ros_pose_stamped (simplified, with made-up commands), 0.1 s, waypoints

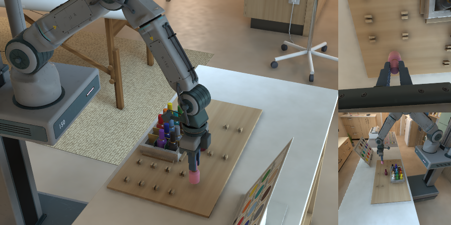R 594 -65 96, 0 0 -100, 10 100 0, 17. Base. Camera 897 -1148 1043, -27 78 -56, 95 31 -3
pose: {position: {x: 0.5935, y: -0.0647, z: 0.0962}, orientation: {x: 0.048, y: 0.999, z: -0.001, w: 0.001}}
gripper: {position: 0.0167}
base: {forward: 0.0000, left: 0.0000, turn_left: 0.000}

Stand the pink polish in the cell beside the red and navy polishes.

pose: {position: {x: 0.5618, y: -0.0343, z: 0.1582}, orientation: {x: 0.050, y: 0.999, z: 0.002, w: 0.004}}
gripper: {position: 0.0000}
base: {forward: 0.0003, left: 0.0000, turn_left: 0.000}
